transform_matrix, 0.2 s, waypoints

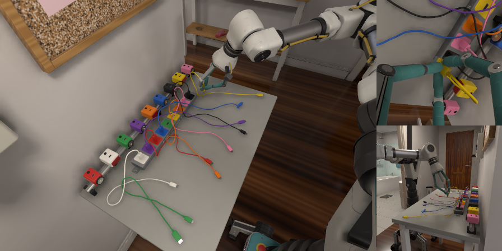R 538 -383 119, 42 0 -91, 91 1 42, 5, tips 0 -1 198, 13 6 199, -12 5 199. Base. Camera 277 201 681, 32 -53 -79, -88 -47 -4
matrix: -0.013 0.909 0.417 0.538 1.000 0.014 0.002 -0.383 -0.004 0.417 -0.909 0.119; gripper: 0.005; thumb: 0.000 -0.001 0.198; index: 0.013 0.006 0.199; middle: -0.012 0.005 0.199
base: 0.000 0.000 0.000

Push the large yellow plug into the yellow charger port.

matrix: 0.009 0.856 0.517 0.558 1.000 -0.007 -0.004 -0.375 0.000 0.517 -0.856 0.102; gripper: 0.000; thumb: 0.000 0.002 0.196; index: -0.007 0.001 0.192; middle: 0.008 0.001 0.192
